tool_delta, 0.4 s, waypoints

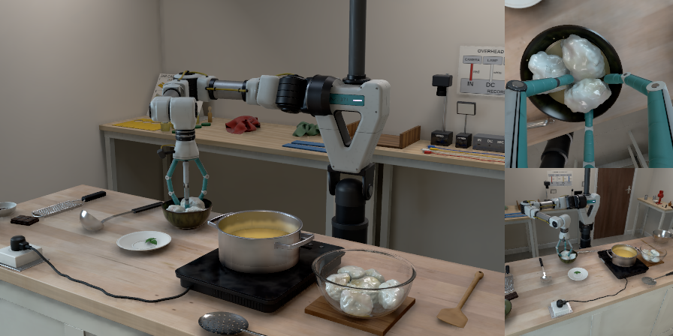R -203 584 1843, 0 100 1, -7 0 100, 58, tips 0 -35 199, 30 18 200, -31 18 199. Base. Camera 646, 0 25 97, 100 1 0

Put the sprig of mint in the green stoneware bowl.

R500501443500500500501t500500500i500499500m500500500 B500500500
